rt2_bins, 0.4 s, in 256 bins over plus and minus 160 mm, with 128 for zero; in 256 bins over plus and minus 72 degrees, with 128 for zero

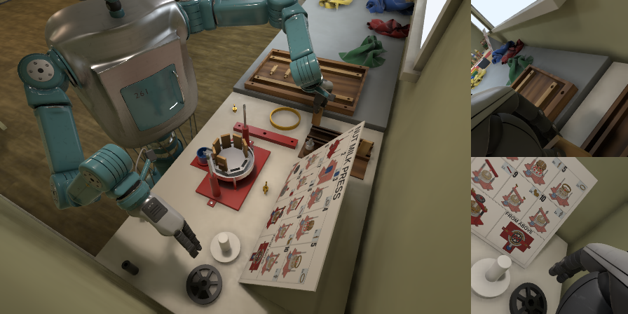R 587 -218 934, 0 0 -100, 98 17 0, 96, tips 15 -12 123, 21 105 125, 4 106 125. L 550 377 918, 1 2 -100, 11 -99 -2, 3, tips 15 -38 124, 22 -56 125, 4 -56 126. Base. Camera 862 -243 1482, -49 39 -78, 68 73 -6

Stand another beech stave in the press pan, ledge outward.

0 128 128 128 128 128 128 0 128 128 128 128 128 128 128 128 128 117 69 187 132 126 79 255 128 128 128 128 128 128 128 128 128 128 128 128
